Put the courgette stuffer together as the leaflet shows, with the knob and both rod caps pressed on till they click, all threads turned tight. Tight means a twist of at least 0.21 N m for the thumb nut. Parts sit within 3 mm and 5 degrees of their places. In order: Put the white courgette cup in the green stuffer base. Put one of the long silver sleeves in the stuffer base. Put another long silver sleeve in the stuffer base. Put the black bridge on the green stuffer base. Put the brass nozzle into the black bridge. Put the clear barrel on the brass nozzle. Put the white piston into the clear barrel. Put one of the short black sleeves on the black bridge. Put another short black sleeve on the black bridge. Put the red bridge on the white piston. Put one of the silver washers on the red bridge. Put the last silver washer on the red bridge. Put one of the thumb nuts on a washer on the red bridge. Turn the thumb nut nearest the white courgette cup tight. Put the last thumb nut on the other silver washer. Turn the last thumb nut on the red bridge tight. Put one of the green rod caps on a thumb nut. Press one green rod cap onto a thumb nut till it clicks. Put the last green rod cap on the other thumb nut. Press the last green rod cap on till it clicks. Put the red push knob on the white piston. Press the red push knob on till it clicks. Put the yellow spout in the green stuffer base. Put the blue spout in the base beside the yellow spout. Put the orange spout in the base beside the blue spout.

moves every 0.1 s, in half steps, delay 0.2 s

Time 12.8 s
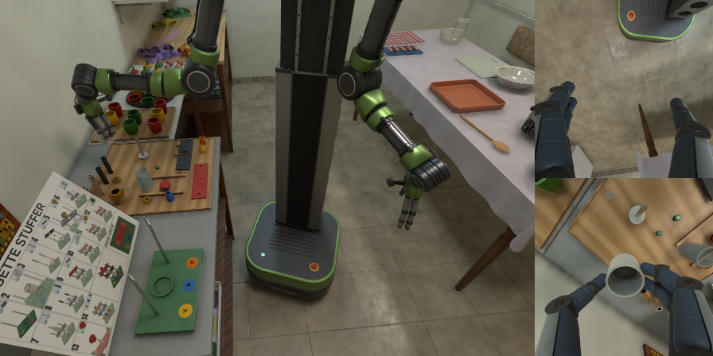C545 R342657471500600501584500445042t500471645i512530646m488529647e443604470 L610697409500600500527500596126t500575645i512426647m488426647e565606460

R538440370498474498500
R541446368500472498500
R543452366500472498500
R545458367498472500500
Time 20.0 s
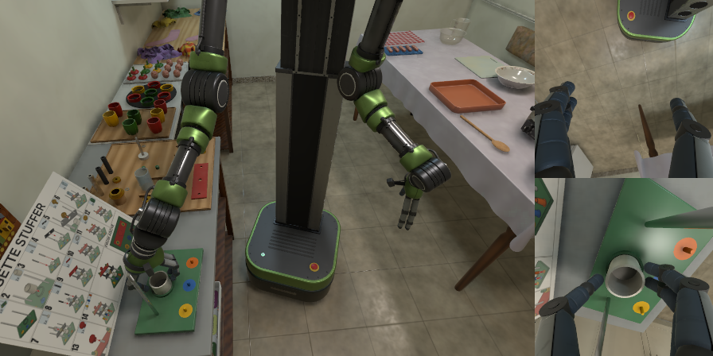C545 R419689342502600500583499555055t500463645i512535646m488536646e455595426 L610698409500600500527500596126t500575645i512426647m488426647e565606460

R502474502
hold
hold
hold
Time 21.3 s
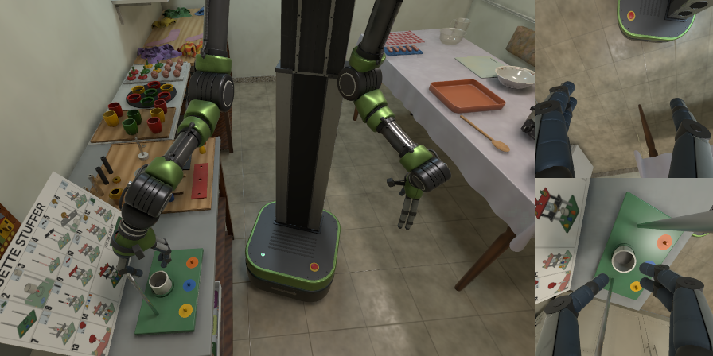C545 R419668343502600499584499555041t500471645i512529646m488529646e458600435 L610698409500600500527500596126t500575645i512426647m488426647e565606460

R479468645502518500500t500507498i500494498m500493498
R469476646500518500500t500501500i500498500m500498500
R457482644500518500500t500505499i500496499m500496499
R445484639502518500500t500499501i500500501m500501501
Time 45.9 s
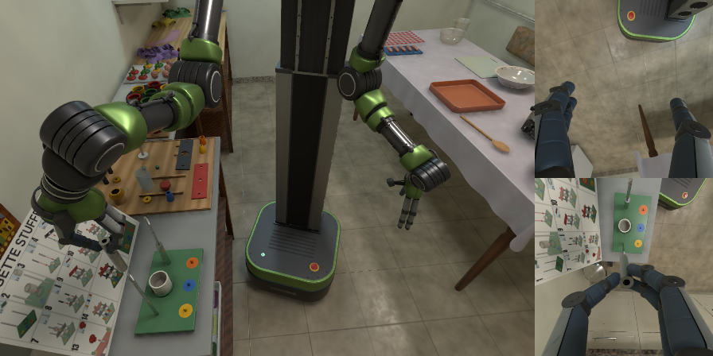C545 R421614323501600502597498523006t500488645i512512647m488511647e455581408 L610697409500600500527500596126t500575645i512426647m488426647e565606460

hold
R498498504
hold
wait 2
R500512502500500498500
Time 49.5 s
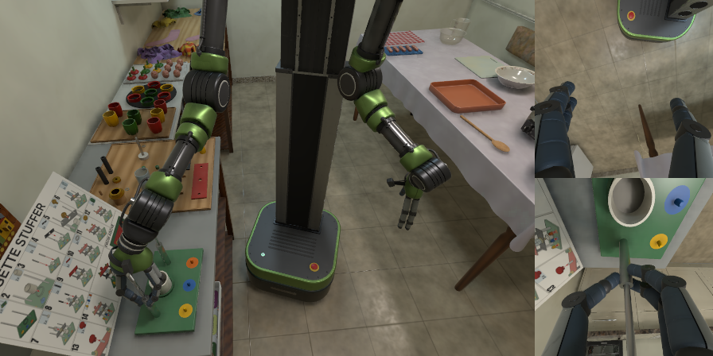C545 R420675324510591459597500524007t500488645i512513646m488511647e455596429 L610698409500600500527500596126t500575645i512426647m488426647e565606460

Rt500508497i500492497m500493497
Rt500503499i500497499m500498499
Rt500499500i500501500m500501500
Rt500498500i500502500m500502500
Rt500496500i500503500m500503500
Rt500496500i500504500m500504500
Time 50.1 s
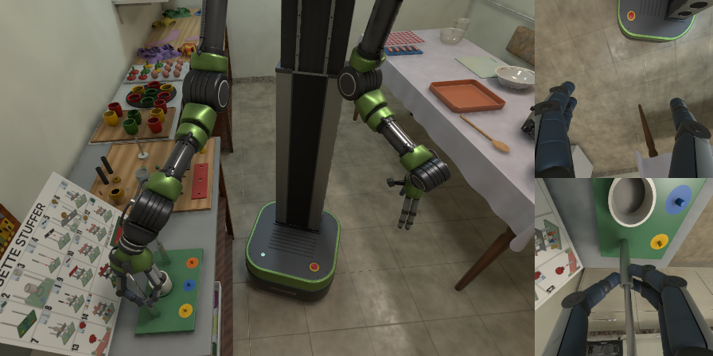C545 R420676324510591459597500524008t500487645i512514646m488512647e455596428 L610698409500600500527500596126t500575645i512426647m488426647e565606460

Rt500495500i500505500m500505500
hold
Ri500501500
Ri500499500
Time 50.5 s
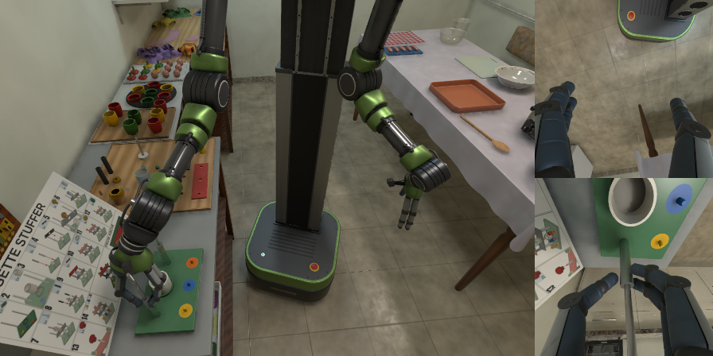C545 R420676323510591459597500524019t500482645i512519646m488517647e456596429 L610698409500600500527500596126t500575645i512426647m488426647e565606460

hold
hold
R502480502
R500458502
R500428502
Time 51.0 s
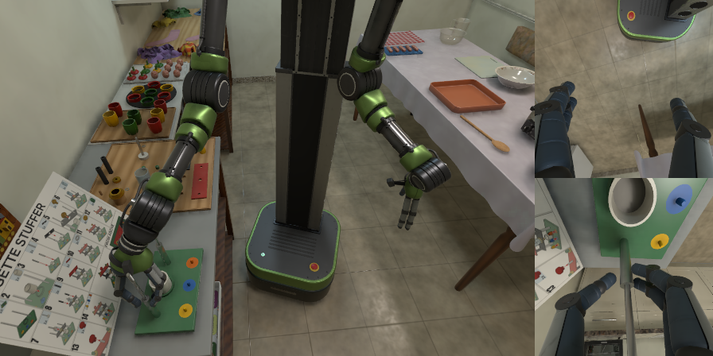C545 R420676324510591459597500524021t500481645i512518646m488519647e456596429 L610698409500600500527500596126t500575645i512426647m488426647e565606460

R500404504
R500384502
R502374502
R502376502
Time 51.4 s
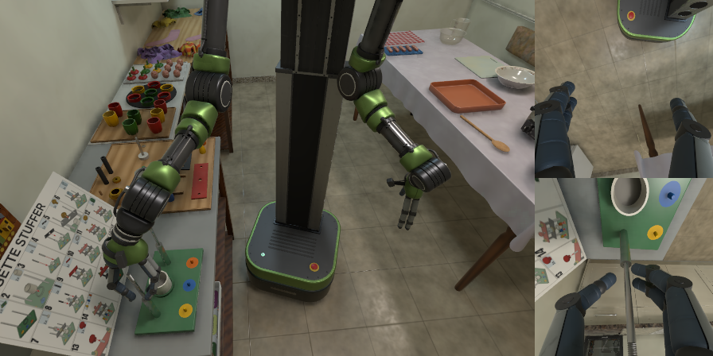C545 R420664324510591459597500523021t500481645i512518646m488519647e456598432 L610698409500600500527500596126t500575645i512426647m488426647e565606460

R502386502
R502408502
R502430502
R500458502
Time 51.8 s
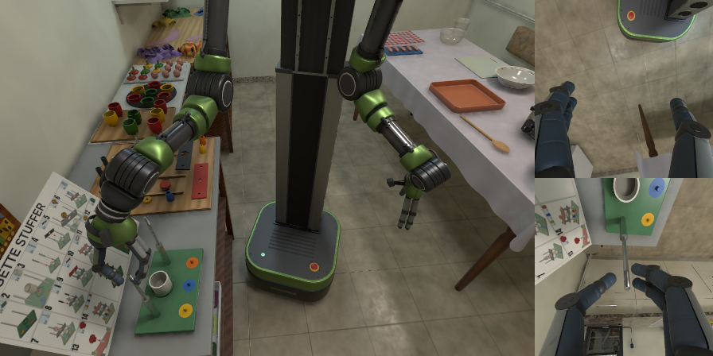C545 R420645324510591459597500523021t500481645i512518646m488519647e457599434 L610698409500600500527500596126t500575645i512426647m488426647e565606460

R500478502
hold
hold
hold
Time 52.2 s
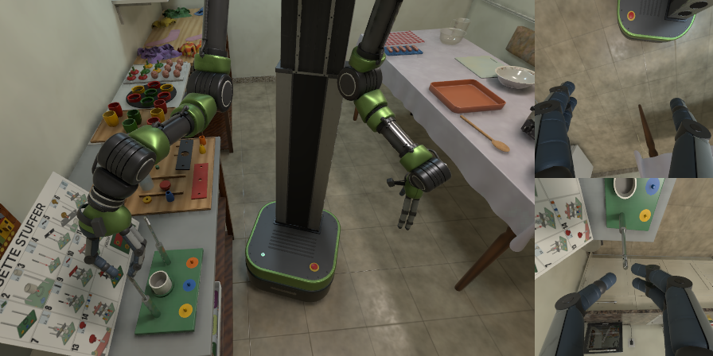C545 R420638324510591459597500524021t500481645i512518646m488519647e457598433 L610698409500600500527500596126t500575645i512426647m488426647e565606460

Rt500499500
Rt500492503i500508503m500508502
Rt500474505i500526505m500526504
Rt500460503i500544503m500540503
Rt500454498i500546498m500546498
Rt500467495i500533495m500533495
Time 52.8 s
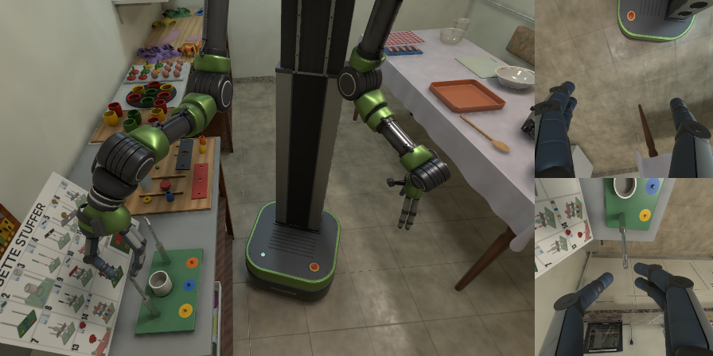C545 R420638324510591459597500524038t500472648i512527649m488527649e457598433 L610698409500600500527500596126t500575645i512426647m488426647e565606460

hold
hold
Rm500503499
R500496502t500503500i500497500m500496500
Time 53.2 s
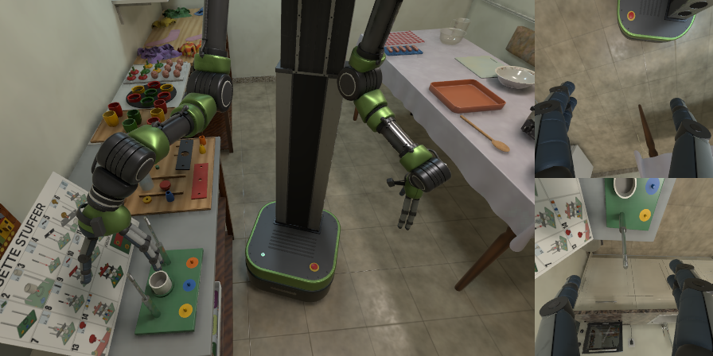C545 R420638324510591459597500524126t500426646i512573647m488572647e457598433 L610698409500600500527500596126t500575645i512426647m488426647e565606460

R500488502t500512500i500488500m500488500
R500478502m500488500
R500472502t500510499i500490499m500489499
R502472502t500510499i500490499m500489499
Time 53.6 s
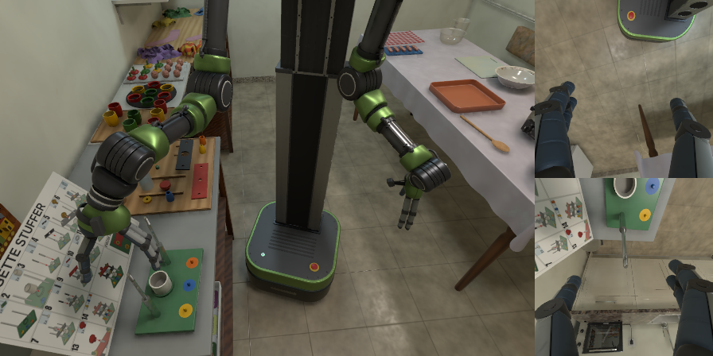C545 R420637324510591459597500524115t500433646i512566648m488565647e457598433 L610698409500600500527500596126t500575645i512426647m488426647e565606460

R502480502t500511500i500489500m500488500
Rt500512500i500489500m500487500
Rt500512498i500488498m500487495
Rt500512494i500489495m500488491
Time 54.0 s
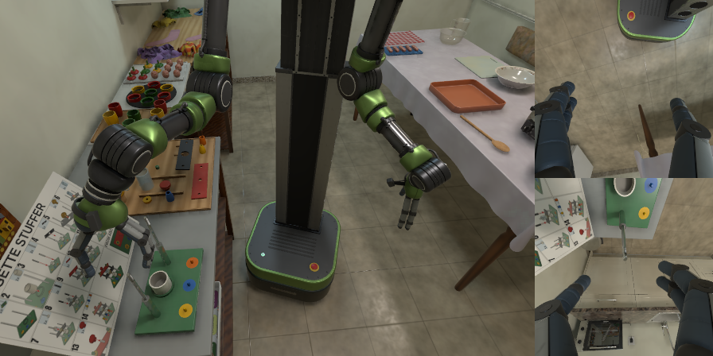C545 R420633324510591459597500524089t500446646i512553647m488551646e457598432 L610698409500600500527500596126t500575645i512426647m488426647e565606460

Rt500511491i500489491m500494494
Rt500506493i500494493m500497495
Rt500501500i500499500m500499499
Rt500501498i500500498m500499498 B497502500
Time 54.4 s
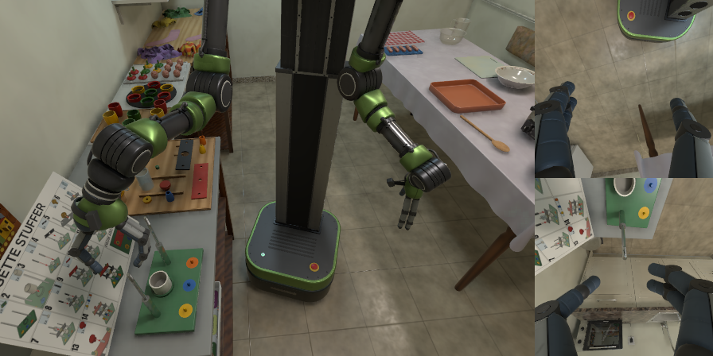C545 R420633324510591459597500524060t500461639i512538640m488538639e457598432 L610698409500600500527500596126t500575645i512426647m488426647e565606460

R500498502i500499498 B490506500
R502496504 B479513500
Rt500500499 B468519501
B458525501
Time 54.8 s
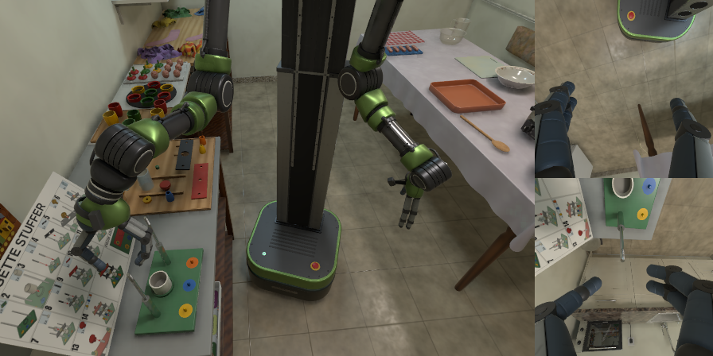C545 R421634325510591459597500524057t500462636i512537638m488537637e458598434 L611697411500600500527500596126t500575645i512426647m488426647e566606461

B451529501
B448531501
B447532501
B447531501
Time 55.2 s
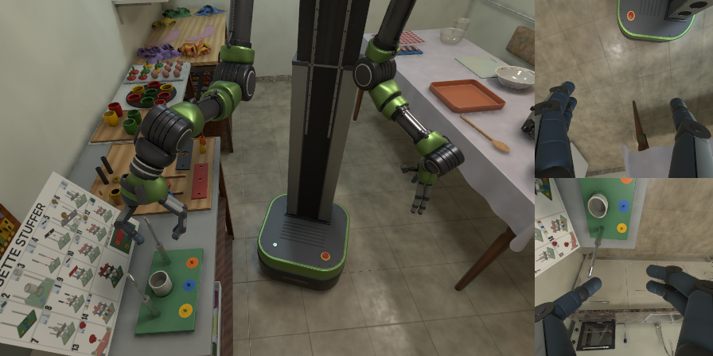C545 R439633341510591459597500524057t500462636i512537637m488537637e473598448 L629697427500600500527500596126t500575645i512426647m488426647e581606475

B450529501
B456526501
B464522500
B474516500
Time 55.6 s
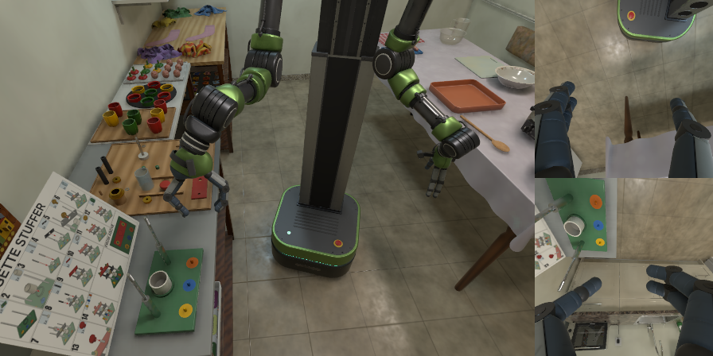C545 R459633359510591459597500524057t500462636i512537637m488537637e492598465 L648698445500600500527500596126t500575645i512426647m488426647e601606493

B484509500
hold
hold
hold
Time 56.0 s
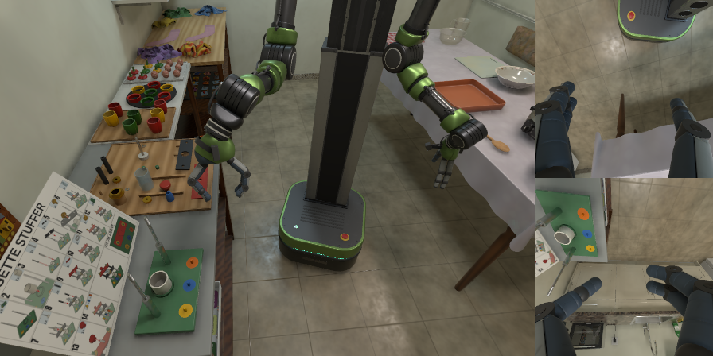C545 R468632368510590459597501524057t500462636i512537637m488537637e503598475 L657698454499600500527501596126t500575645i512426647m488426647e611606503

hold
hold
hold
hold
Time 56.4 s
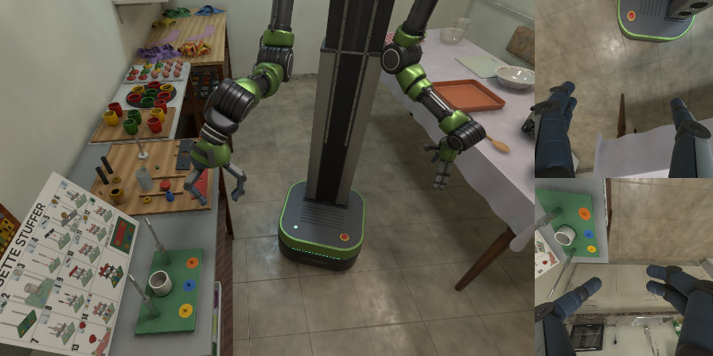C545 R466634366510591459597500524057t500462636i512537637m488537637e503598475 L655697452500600500527500596126t500575645i512426647m488426647e611606503

hold
hold
R489506517502500500500
R481512539504502502500
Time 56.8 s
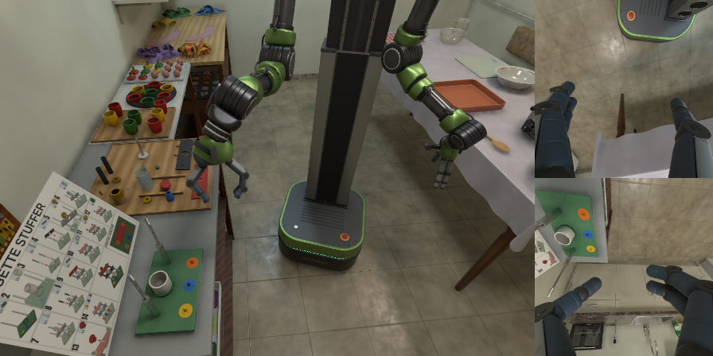C545 R467633367510591459597500524057t500462636i512537637m488537637e503598475 L656698453500600500527500596126t500575645i512426647m488426647e611606503

R468522568506502502500
R458528589508504505500
R449536605510504505500
R443540615512506507500
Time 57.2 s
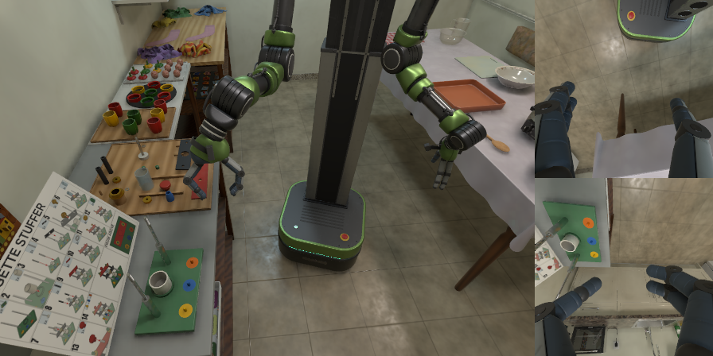C545 R463636373509592461597500523057t500462636i512537637m488537637e503600479 L656698453500600500527500596126t500575645i512426647m488426647e611606503

R438542618514506507500
R438544620514506507500
R440544620514504507500
R440544622512504507500
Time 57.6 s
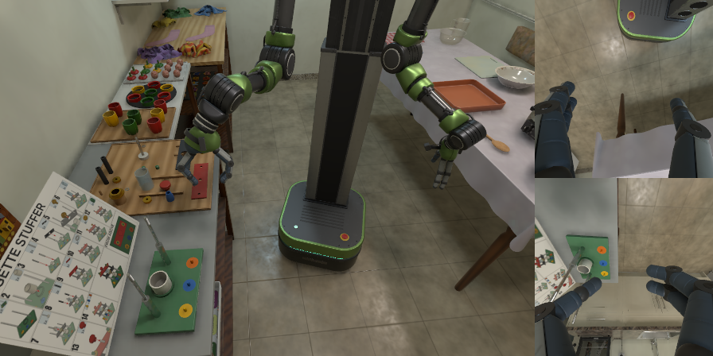C545 R454642391505594467598502521057t500462636i512537637m488537637e504604490 L656697453500600500527500596126t500575645i512426647m488426647e611606503

R440542622512504507500
R440544622512506507500
R440544620514506507500
R440546620514506507500
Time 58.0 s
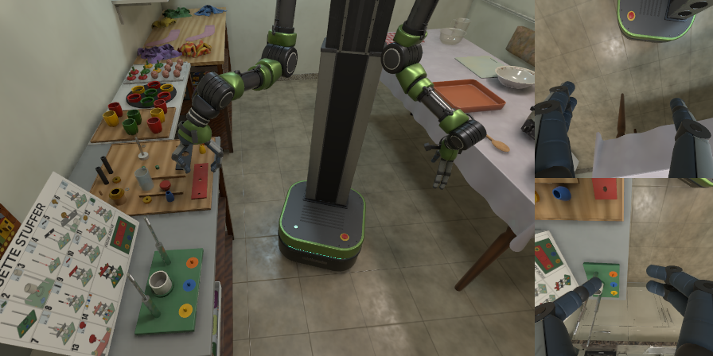C545 R444649411501596473598504518057t500462636i512537637m488537637e506606501 L656697453500600500527500596126t500575645i512426647m488426647e611606503

R438546620514506507500
R440548620514506507500
R440546620514506507500
R440548620512506507500
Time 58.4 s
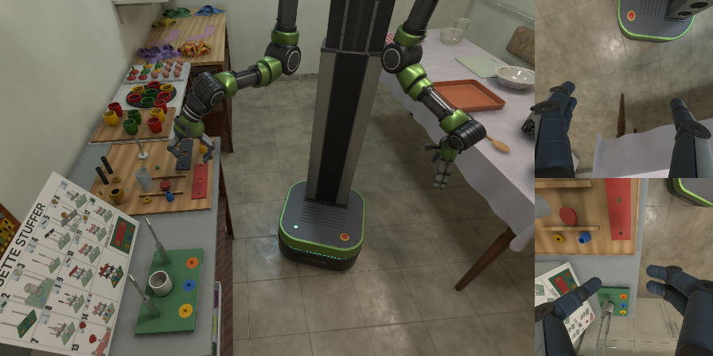C545 R433657430497598480599506516057t500462636i512537637m488537637e509608509 L656697453500600500527500596126t500575645i512426647m488426647e611606503

R440548620512506507500
R442550621514504507500
R442552619514504507500
R442554617514506507500
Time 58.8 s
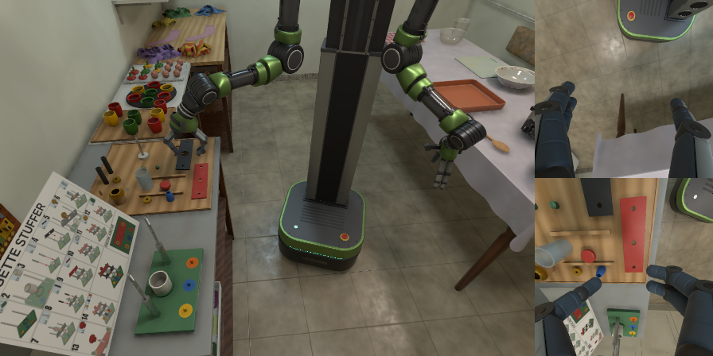C545 R423665450493599487599509513057t500462636i512537637m488537637e512608513 L656697453500600500527500596126t500575645i512426647m488426647e611606503

R442558617514506507500
R443562613514506507500
R449566603512504507500
R458568588510504507500
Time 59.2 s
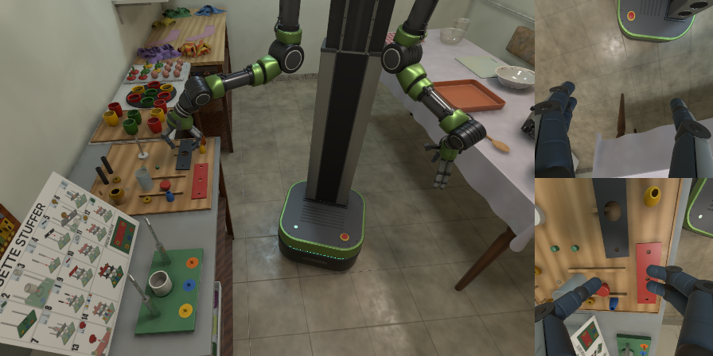C545 R414674469490599494599511511057t500462636i512537637m488537637e512608514 L656697453500600500527500596126t500575645i512426647m488426647e611606503

R472564560508504505500
R484554533506502504500
R495536514
hold
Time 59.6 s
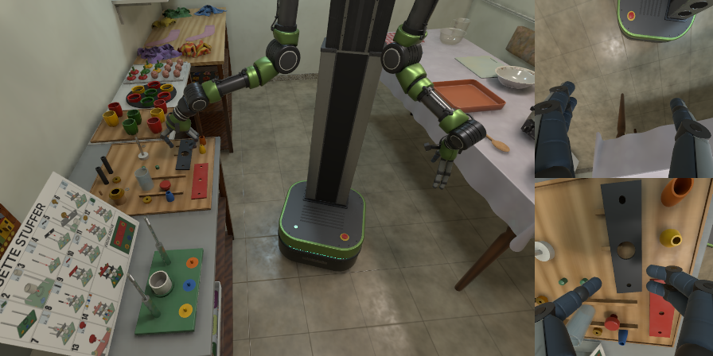C545 R407685482487599499599513509057t500462636i512537637m488537637e509608514 L656697453500600500527500596126t500575645i512426647m488426647e611606503

hold
L502500502
hold
hold
hold
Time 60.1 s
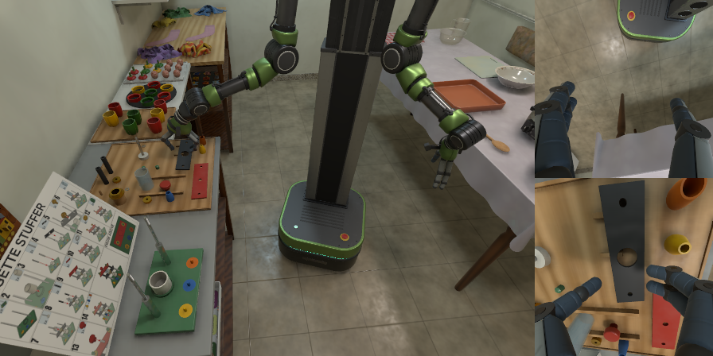C545 R406689483486599501599514509057t500462636i512537637m488537637e508608513 L656697453500600500527500596126t500575645i512426647m488426647e611606503

hold
hold
R502500500
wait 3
R502518502
R504536502502502500500
R504546502
R504546502
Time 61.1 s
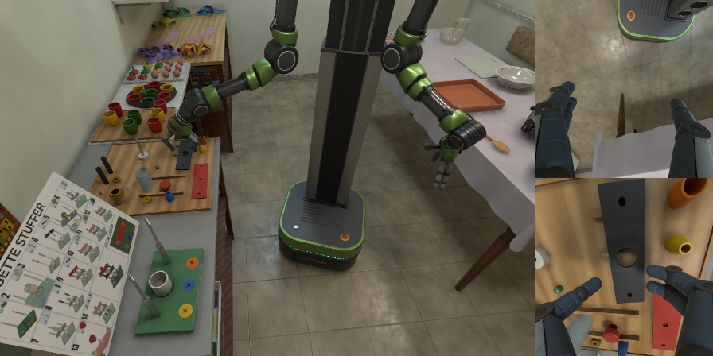C545 R407691483486599501599514510057t500462636i512537637m488537637e508608513 L656697453500600500527500596126t500575645i512426647m488426647e611606503

R502538502
R502530502
hold
R502508502
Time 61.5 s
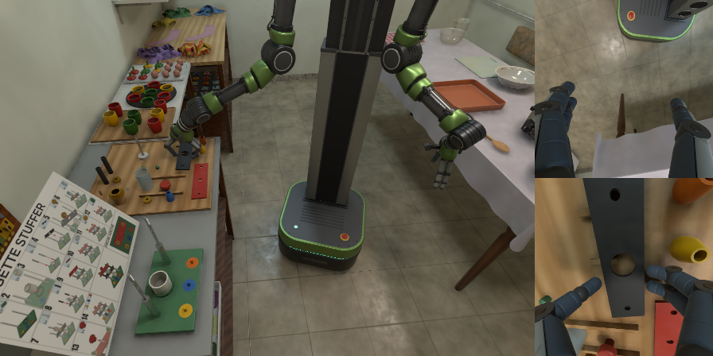C545 R407698483486599502599514509057t500462636i512537637m488537637e505608512 L656697453500600500527500596126t500575645i512426647m488426647e611606503

Rm500500501
hold
R502506502500500500500i500501501m500501502
hold
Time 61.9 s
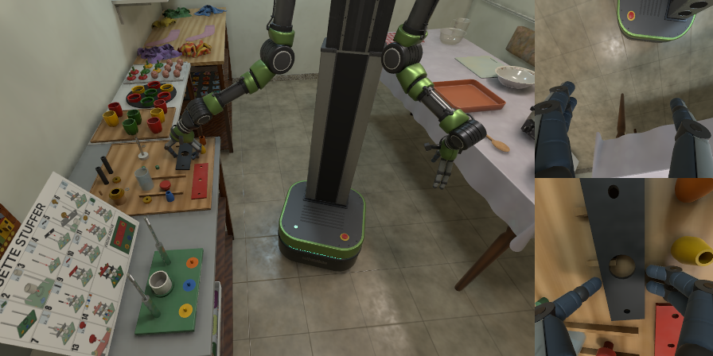C545 R407699483486599501599514509057t500462636i512536637m488536636e504607512 L656698453500600500527500596126t500575645i512426647m488426647e611606503

hold
Rt500505494i500496494m500495495
hold
R500504502t500502498i500496495m500495495
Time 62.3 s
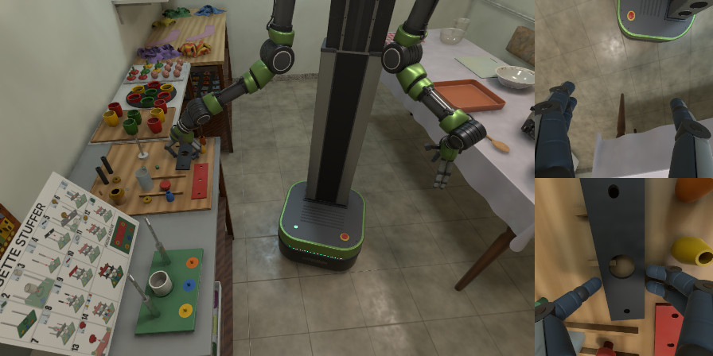C545 R407699483487599501599513509057t500462636i512536637m488536636e504607512 L656698453500600500527500596126t500575645i512426647m488426647e611606503

Rt500506500i500497501m500497501
Rt500519494i500488499m500488498
Rt500530485i500479494m500479494
Rt500529484i500477492m500477492
